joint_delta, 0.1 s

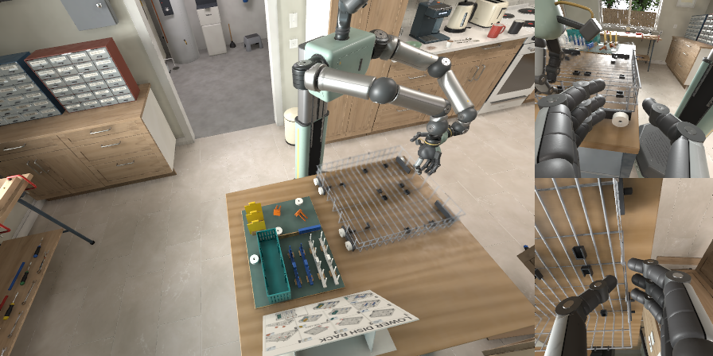R joints 96 -13 -123 58 -65 10 95, 619 62 99, 19 -9 -98, 36 93 -1, 18, tips 0 -18 145, 23 14 146, 0 18 147, -23 15 146. L joints 70 41 -107 57 -57 84 89, 497 190 121, -32 -93 -15, -95 33 0, 48, tips 0 34 145, 23 -32 146, 0 -32 147, -23 -32 147. Torso joints 837. Base. Camera 891 -939 1014, -59 31 -75, 56 82 -10

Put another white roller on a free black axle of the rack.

R500499500499499501500505t500498499i500505500m500502499r500505500 L500499499499501501500501t500501500i500500501m500500500r500500500 B500500500
